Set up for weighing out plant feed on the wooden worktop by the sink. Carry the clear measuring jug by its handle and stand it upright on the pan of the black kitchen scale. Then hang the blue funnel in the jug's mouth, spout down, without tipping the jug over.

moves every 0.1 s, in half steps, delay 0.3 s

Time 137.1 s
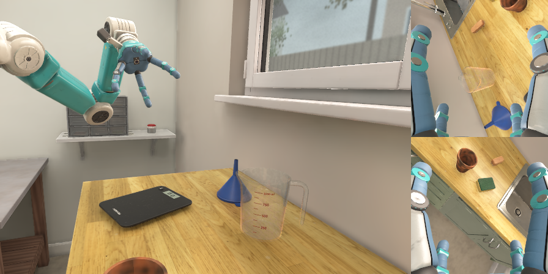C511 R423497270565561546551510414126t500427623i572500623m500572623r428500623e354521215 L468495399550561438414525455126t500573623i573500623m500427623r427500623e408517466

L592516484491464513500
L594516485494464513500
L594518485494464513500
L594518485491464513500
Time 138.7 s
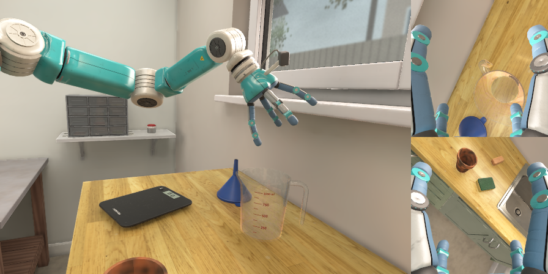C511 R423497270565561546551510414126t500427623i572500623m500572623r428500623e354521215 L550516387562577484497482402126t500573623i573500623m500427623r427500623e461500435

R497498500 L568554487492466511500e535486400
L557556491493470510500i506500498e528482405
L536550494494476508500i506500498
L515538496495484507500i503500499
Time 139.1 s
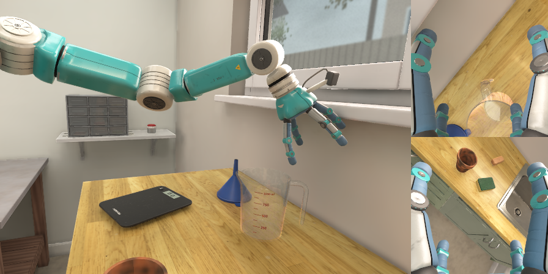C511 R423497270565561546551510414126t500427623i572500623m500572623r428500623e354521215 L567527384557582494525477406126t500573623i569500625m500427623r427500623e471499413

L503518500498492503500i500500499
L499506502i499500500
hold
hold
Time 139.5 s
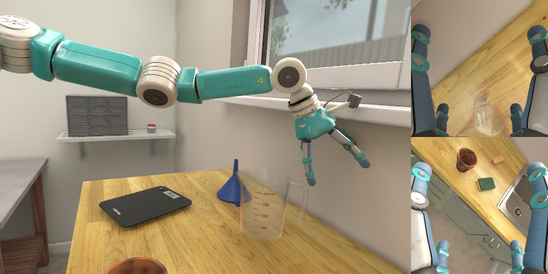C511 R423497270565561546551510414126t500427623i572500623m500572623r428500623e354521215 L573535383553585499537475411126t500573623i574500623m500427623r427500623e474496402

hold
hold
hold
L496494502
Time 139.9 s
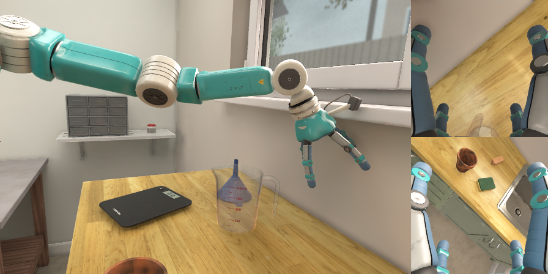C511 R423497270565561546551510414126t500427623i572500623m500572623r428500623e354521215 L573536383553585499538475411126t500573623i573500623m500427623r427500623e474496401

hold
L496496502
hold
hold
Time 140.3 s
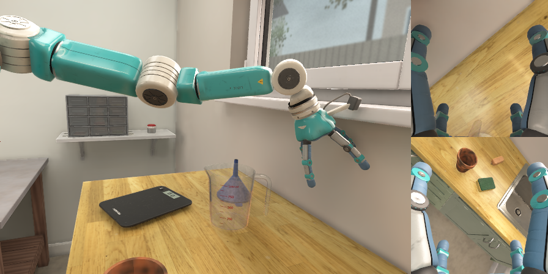C511 R423497270565561546551510414126t500427623i572500623m500572623r428500623e354521215 L572535383553585499538475411126t500573623i573500623m500427623r427500623e474496401

L492504501500498503500t500496500i495500500m500504500r504500500
L484512501502498504500t500488500i488500500m500512500r512500500
L474524502503498507500t500488500i488500500m500512500r512500500
L463534504503496510500t500490500i489500500m500511500r511500500
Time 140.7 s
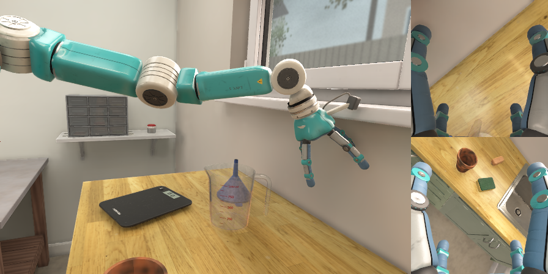C511 R423497270565561546551510414126t500427623i572500623m500572623r428500623e354521215 L572536383553585499538475411126t500572623i572500623m500428623r428500623e474496402

L454540510506496512500t500493500i489500500m500511500r511500500
L448540515506496512500t500495500i489500500m500511500r511500500
L447536519505496513500t500495500i489500500m500511500r511500500
L450530523505496513500t500495500i489500500m500511500r511500500
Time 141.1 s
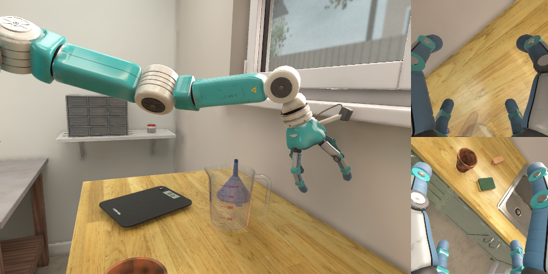C511 R423497270565561546551510414126t500427623i572500623m500572623r428500623e354521215 L565543384547588503542481411103t500559624i558500623m500442623r442500624e471502407

L456522521506500512500t500493500i489500500m500511500r511500500
L464518514508504513500t500492500i490500500m500511500r511500500
L471512499509510516500t500491500i495500500m500505500r505500500
L476510486510518517500t500491500i496500500m500504500r504500500
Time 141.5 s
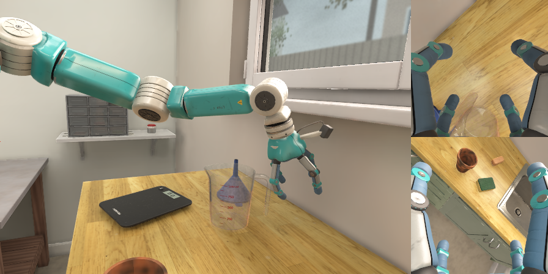C511 R423497270565561546551510414126t500427623i572500623m500572623r428500623e354521215 L554550389538592508545489411084t500552624i545500623m500455624r455500624e468507415

L477510474511524520500t500491500e507500469
L477508470512526521500t500495499i487500497m500513497r513500497
L476506471515528520500t500486496i475500492m500525492r525500492
L474504474515528520500t500498500i501500500m500499500r499500500
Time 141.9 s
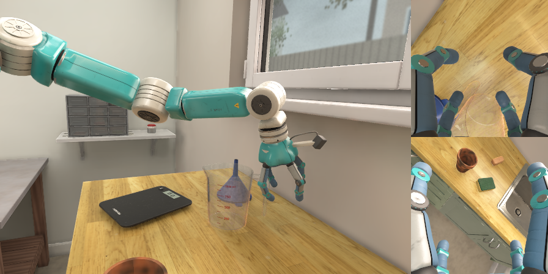C511 R423497270565561546551510414126t500427623i572500623m500572623r428500623e354521215 L548554386528595511534501406067t500541624i539500623m500461624r461500624e468507412

L471504475512528521500i508500502m500492502r492500502
L470504477512528521500
L469504478512528521500
L467504482514528522500t500501500
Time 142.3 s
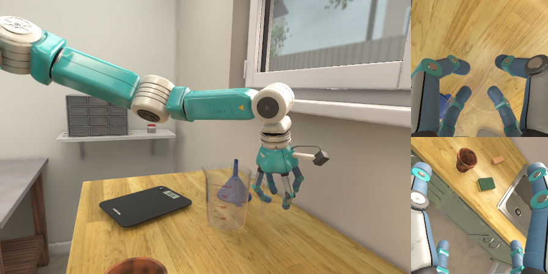C511 R423497270565561546551510414126t500427623i572500623m500572623r428500623e354521215 L544555381517597516516514402047t500534622i527500621m500473621r473500621e470506406

L465502483515526520500
L464500485515526520500
L462500488512528521500
L462498491512528521500
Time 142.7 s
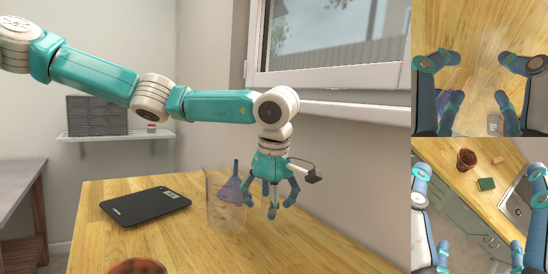C511 R423497270565561546551510414126t500427623i572500623m500572623r428500623e354521215 L536557376504597525489525404061t500537623i537500623m500463623r463500623e471505400

L461500492514528522500e503494492
L461498492514528522500e503490495
L465498498513526519500e503490500
L468498500510522517500e504490501
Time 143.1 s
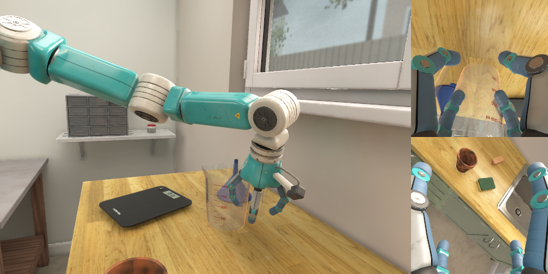C511 R423497270565561546551510414126t500427623i572500623m500572623r428500623e354521215 L529558374497594533468530410061t500537623i537500623m500463623r463500623e471506398

L476496500508516513500e502492501
L483496500504510508500e504492501
L491498499502504504500
hold
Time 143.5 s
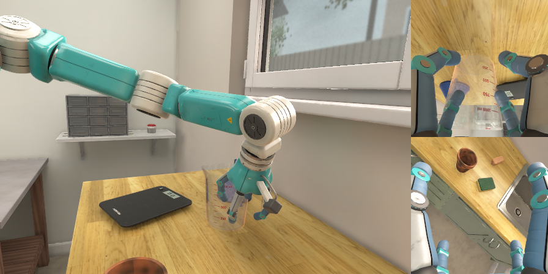C511 R423497270565561546551510414126t500427623i572500623m500572623r428500623e354521215 L521558373491590543447532422061t500538623i537500623m500463623r463500623e472503398

hold
L499496502
Lt500503500i503500500m500496500r497500500
L502494504500496497500
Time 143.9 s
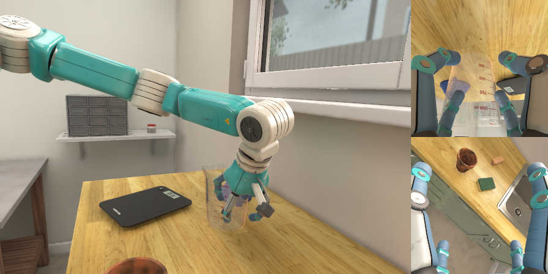C511 R423497270565561546551510414126t500427623i572500623m500572623r428500623e354521215 L520558373490589545444532423061t500538623i537500623m500463623r463500623e472502398

L508488506497490493500i503500500m500497500r497500500
L518480510495482489500e507478507
L522474513494476488500
L526470518493470485500
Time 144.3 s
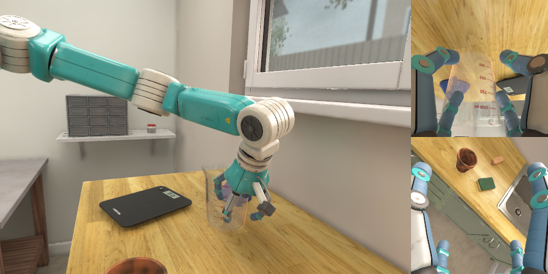C511 R423497270565561546551510414126t500427623i572500623m500572623r428500623e354521215 L521557373490589544447533422066t500540623i539500623m500460623r461500623e472502398

L528470519493468483500
L530470521491468481500
L530470523491466481500
L530472526491466481500
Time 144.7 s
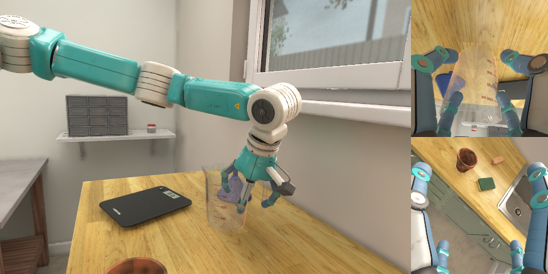C511 R423497270565561546551510414126t500427623i572500623m500572623r428500623e354521215 L527551376491592537469533411067t500540623i540500623m500460623r460500623e474497400

L529474528493468483500
L528476529493468483500
L527478531493466483500
L528480534491466481500
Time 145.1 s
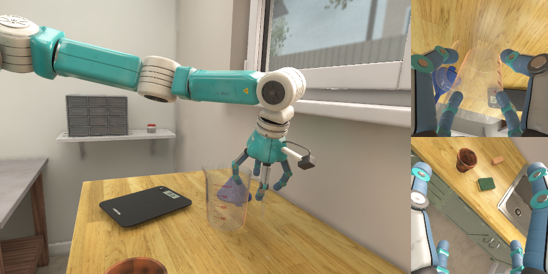C511 R423497270565561546551510414126t500427623i572500623m500572623r428500623e354521215 L533547381495595530493530405067t500540623i540500623m500460623r460500623e474495403

L528486534491468484500
L525498534493470485500
L523508530493476485500
L516522526495484489500
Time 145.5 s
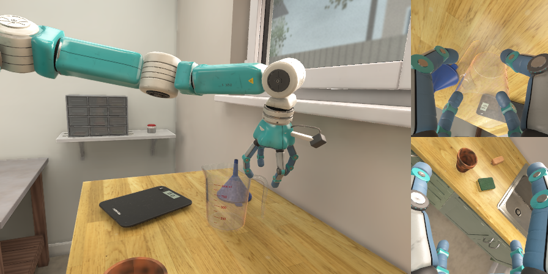C511 R423497270565561546551510414126t500427623i572500623m500572623r428500623e354521215 L540543388501597523524522405067t500540623i540500623m500460623r460500623e474492407

L510532521497490493500
L505536513
L501536508
L499532502500500500500
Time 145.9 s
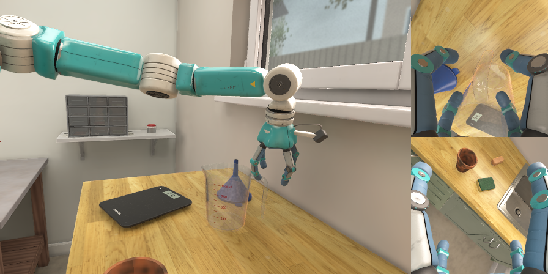C511 R423497270565561546551510414126t500427623i572500623m500572623r428500623e354521215 L544547394506598520539516409067t500540623i540500623m500460623r460500623e473493409

L497524498
L492512487502504501500
L489506478502510504500
L485502470504518508500
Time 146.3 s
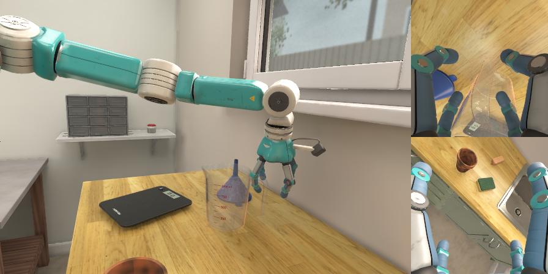C511 R423497270565561546551510414126t500427623i572500623m500572623r428500623e354521215 L545555395506598520539516409067t500540623i540500623m500460623r460500623e473496407

L481502467506524512500
L475502466509530516500
L471502468507532517500
L470500469507532517500
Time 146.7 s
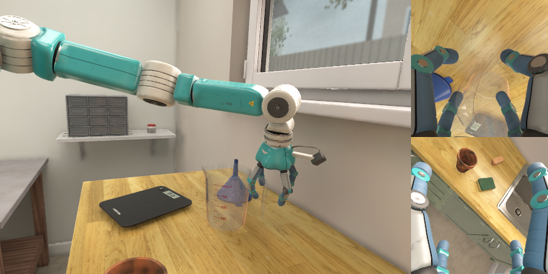C511 R423497270565561546551510414126t500427623i572500623m500572623r428500623e354521215 L542556390504598522530520407067t500540623i540500623m500460623r460500623e473497405

L467502470507534517500
L463502472507534517500
L461502475509534516500
L461500480509534516500
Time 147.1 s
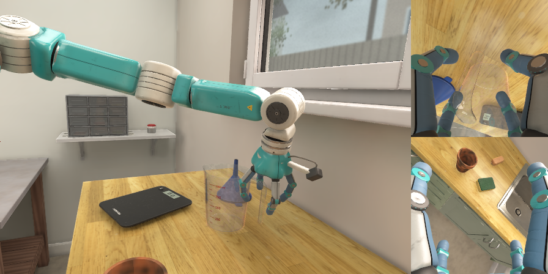C511 R423497270565561546551510414126t500427623i572500623m500572623r428500623e354521215 L536557382497596528500528404067t500540623i540500623m500460623r460500623e473498400

L460500484507532517500e496514502
L457500485507532517500
L456500486507532517500
L460498491509530516500
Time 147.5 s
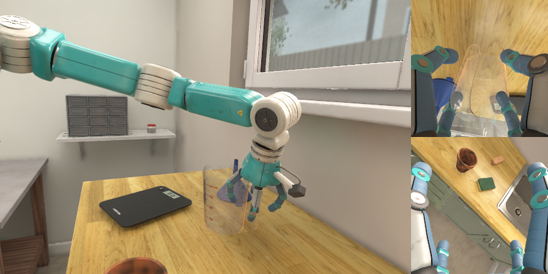C511 R423497270565561546551510414126t500427623i572500623m500572623r428500623e354521215 L527558377493593535472532410067t500540623i540500623m500459623r460500623e473500401

L462498495507528515500
L471498497505520511500e500494510
L481498499503512507500e503488507
L490498500
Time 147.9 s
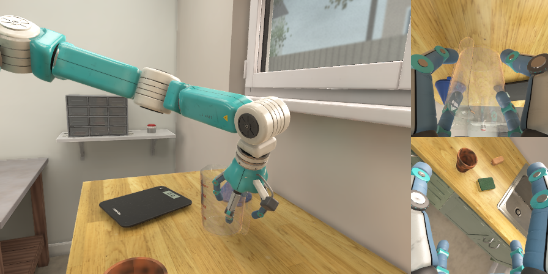C511 R423497270565561546551510414126t500427623i572500623m500572623r428500623e354521215 L520558375492590542451533419067t500540623i540500623m500459623r460500623e472501402

L497498500500502500500
L499498502
hold
Lt500496500i496500500m500504500r504500500
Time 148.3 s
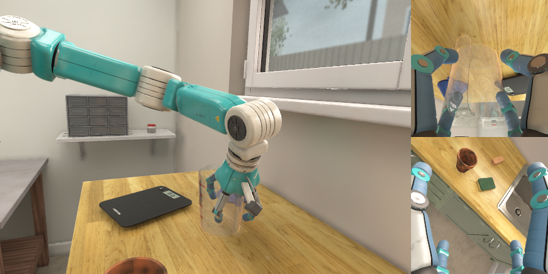C511 R423497270565561546551510414126t500427623i572500623m500572623r428500623e354521215 L516558374492589544443532425067t500540623i540500623m500459623r460500623e473500404

L500496500500498500500t500495500i495500500m500505500r505500500
L502496501500496500500t500495500i495500500m500505500r505500500e502494494
L504498501500494500500t500495500i495500500m500505500r505500500e503488492
L506498502500494500500t500495500i495500500m500505500r505500500e504490491
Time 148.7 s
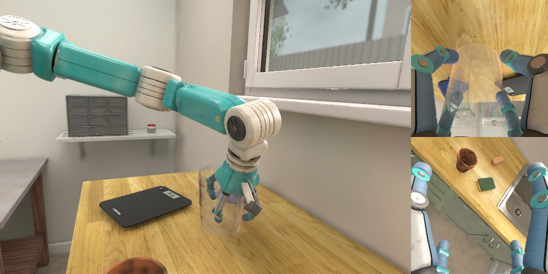C511 R423497270565561546551510414126t500427623i572500623m500572623r428500623e354521215 L517558375492589544443532424063t500538623i538500623m500461623r462500623e473500404

L508498503500492500500t500495500i495500500m500505500r505500500e502496490
R499496502 L508498503500490500500t500495500i495500500m500505500r505500500
L508498503500490500500t500495500i495500500m500505500r505500500
L509498501500492500500t500495500i495500500m500505500r505500500
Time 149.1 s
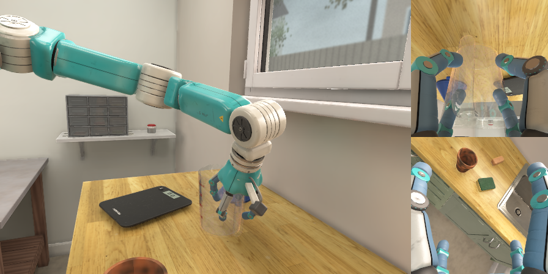C511 R423497270565561546551510414126t500427623i572500623m500572623r428500623e354521215 L518558375490589544446532422053t500533623i533500623m500466623r467500623e473498402

L509498501500492500500t500495500i495500500m500505500r505500500
L509498501500490500500t500495500i495500500m500505500r505500500
L509498501500490500500t500495500i495500500m500505500r505500500
L508498503500492500500t500495500i495500500m500505500r505500500
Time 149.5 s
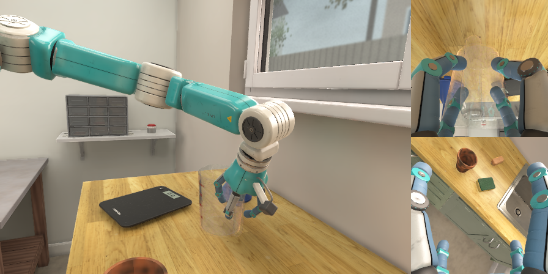C511 R423497270565561546551510414126t500427623i572500623m500572623r428500623e354521215 L520559375486589543452532418040t500526623i527500623m500472623r473500623e474498399

L505498503500494500500t500495500i495500500m500505500r505500500
L503498502500496500500t500495500i495500500m500505500r506500500
L502496501t500495500i495500500m500506500r506500500
Lt500495500i495500500m500506500r506500500
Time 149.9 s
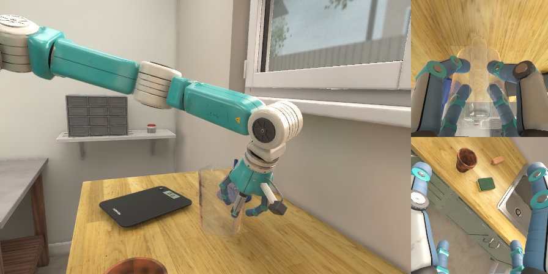C511 R423497270565561546551510414126t500427623i572500623m500572623r428500623e354521215 L522559375483589542457532415029t500520623i522500623m500477623r478500623e474498395

Lt500494500i495500500m500506500r506500500
Lt500494500i494500500m500506500r506500500
Lt500500499i494500500m500506500r506500500
Lt500501499i499500499m500502499r506500499
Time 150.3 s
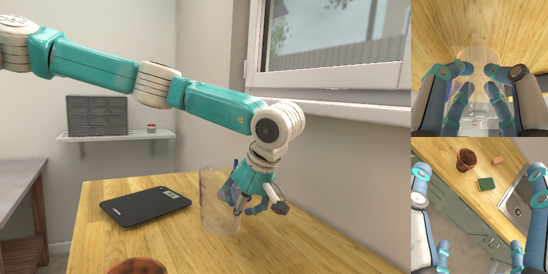C511 R423497270565561546551510414126t500427623i572500623m500572623r428500623e354521215 L522559375482589542458532415018t500515624i517500624m500484624r484500624e474498394

Lt500495497i494500497m500505497r505500497
Lt500489496i487500493m500513493r512500493
Lt500485493i480500489m500519489r518500489
Lt500489496i484500492m500516492r515500492
Lt500490495
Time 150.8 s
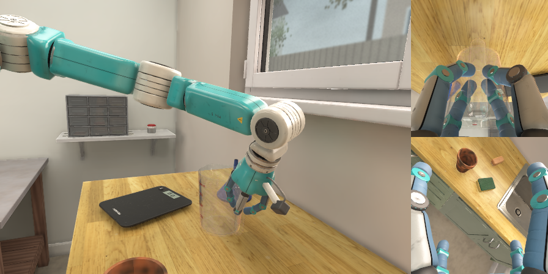C511 R423497270565561546551510414126t500427623i572500623m500572623r428500623e354521215 L522559375482589542458532415013t500513623i516500624m500486623r488500624e474498395

Lr514500492
hold
L493486503501498498500
L488472506501494498500
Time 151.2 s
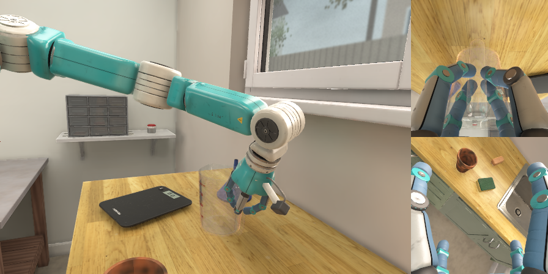C511 R423497270565561546551510414126t500427623i572500623m500572623r428500623e354521215 L522559375482589542458532415011t500511623i515500623m500487623r489500623e474498395

L472456515500488500500e502476546
L454448527500484500500e502458570
L438450537498478499500t500489494i483499490m500517490r515499491e497446588
L425458545498472499500t500488494i481499490m500519489r517499490e487444596
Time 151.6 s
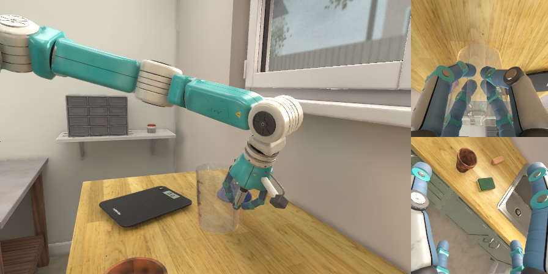C511 R423497270565561546551510414126t500427623i572500623m500572623r428500623e354521215 L520554377481589541462532413011t500511623i515500624m500487624r489500623e474495400

L415470548499470502500t500487492i479499488m500521487r519499488e480448591
L411482550499470502500t500486492i478499487r519499488e473460588
L411492550499470502500i478499487r519499488
L414498550498472499500i478499487r519499488
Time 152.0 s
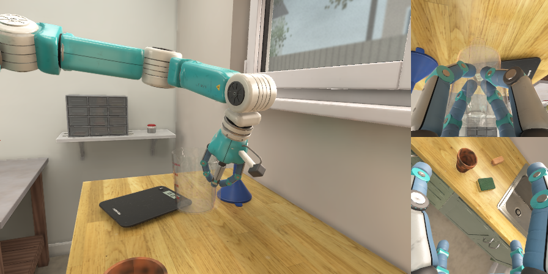C511 R423497270565561546551510414126t500427623i572500623m500572623r428500623e354521215 L507546384476590537477531408011t500511623i515500623m500487624r489500623e473486415

L419508546498474499500i478499487r519499488
L431514540499478502500i478498487r519498488
L449518528499484502500i478498487r519498488
L465520519500490500500i478498487m500521487r519498488
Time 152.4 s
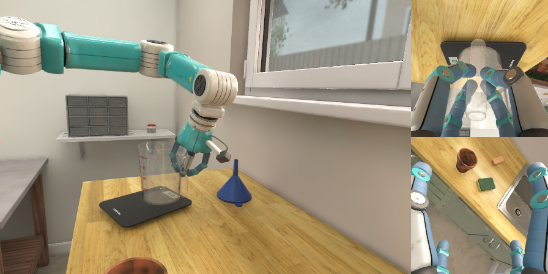C511 R423497270565561546551510414126t500427623i572500623m500572623r428500623e355521215 L488546394470591530496530405010t500511623i515500623m500487623r489500623e465479434

L480520511500494500500i478498487r519498488
L488518506i478498487r519498488
L496514502i478498487r519498488
L497510500502500501500i478498487r519498488
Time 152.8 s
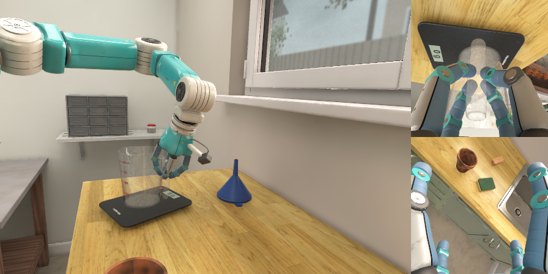C511 R423497270565561546551510414126t500427623i572500623m500572623r428500623e355521215 L478551400467591526507529405010t500511623i515500623m500487623r489500623e459477443

L500506500i478498487r518498488
L499502502i478498487r518498488
L499500502i479497487r518497489
Li479497487r518497489
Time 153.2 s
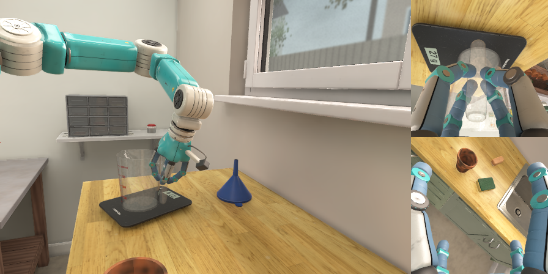C511 R423497270565561546551510414126t500427623i572500623m500572623r428500623e355521215 L477554400467591526507530405010t500511623i515500623m500487623r489500623e459478443

Li479497487r518497489
Li479497487r518497489
Li479497487r518497489
Li479497487r518497489
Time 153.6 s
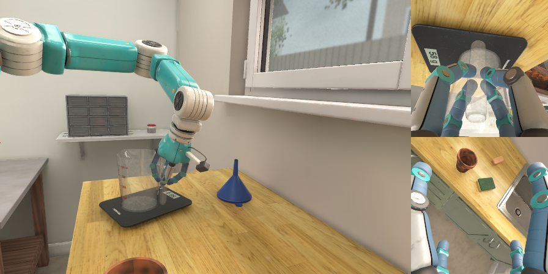C511 R423497270565561546551510414126t500427623i572500623m500572623r428500623e355521215 L477554400467591526507530405010t500511623i514500623m500487623r489500623e459478443

L498498499i479497487r518497489
Li479497487r517497489
Li479497488r517497490
Li479497488r517497490
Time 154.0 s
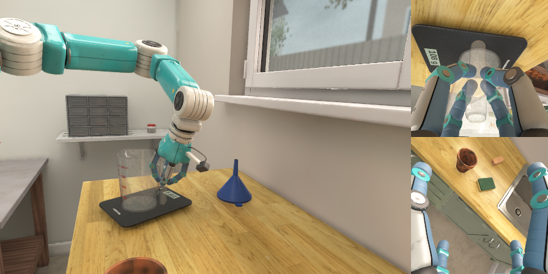C511 R423497270565561546551510414126t500427623i572500623m500572623r428500623e355521215 L477555400467591526507530405010t500511623i514500623m500487623r489500623e459479443

Li479497488r517497490
Li479497488r517497490
Lt500493496i489498494m500511494r509498495
L500496500t500501500i499500500m500501500r501500500
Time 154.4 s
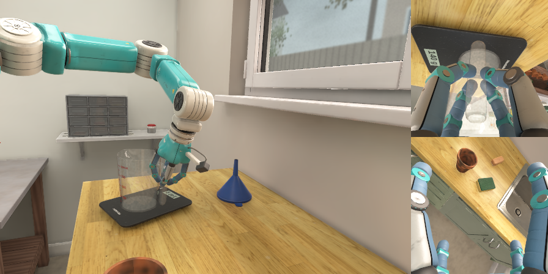C511 R423497270565561546551510414126t500427623i572500623m500572623r428500623e355521215 L477555400467591526507530405010t500511623i514500623m500487623r489500623e459479443

L500494500t500502500i502500500m500499500r499500500
Lt500502500i503500500m500497500r497500500
L500488500t500503499i504500499m500496499r496500499
L501478498t500508499i507500499m500492499r491500499
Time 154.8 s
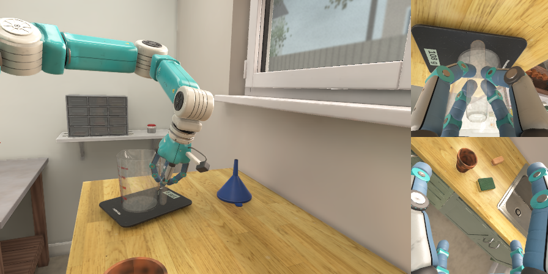C511 R423497270565561546551510414126t500427623i572500623m500572623r428500623e355521215 L477554400467591526507530405012t500512623i515500624m500486624r488500623e459479443

L505460496t500516500i515500500m500484499r484500500
L510442497500500497500t500522501i520500500m500479500r478500501
L518426505500500493500t500517501i515500500m500482500
L526418518504500488500m500489500r488500500
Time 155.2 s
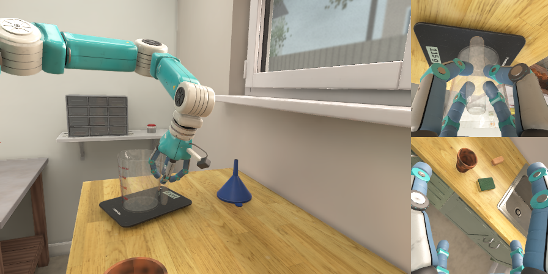C511 R423497270565561546551510414126t500427623i572500623m500572623r428500623e355521215 L478550399467591526507530405028t500520622i522500623m500479623r481500623e459477443

L539418532504500483500m500496500
L552428548504498481500
L564444559503498478500
L572460565503500478500
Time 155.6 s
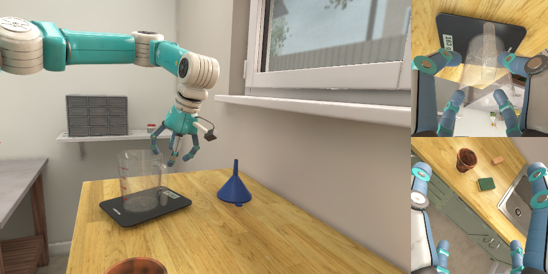C511 R423497270565561546551510414126t500427623i572500623m500572623r428500623e355521215 L484534403475593528510531405061t500537623i537500623m500462623r463500623e456469445

L576476570504500476500
L576492573506500477500
L574508572505500479500
L574522569504500476500e498500503
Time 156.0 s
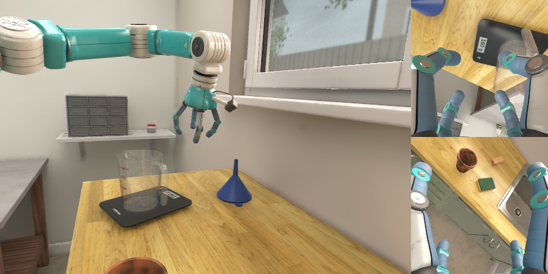C511 R423497270565561546551510414126t500427623i572500623m500572623r428500623e355521215 L497525415488595529515531406061t500537623i537500623m500462623r462500623e453465448

L567540564504500476500
L561556560504500476500
L548568550503500478500
L534574538503500478500
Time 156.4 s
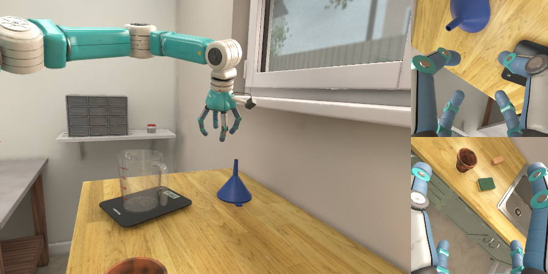C511 R423497270565561546551510414126t500427623i572500623m500572623r428500623e354521215 L514528430504594533521531407061t500537623i537500623m500462623r462500623e451465450

L522564525503500482500
L510548514502500490500
L503526507502500494500
hold
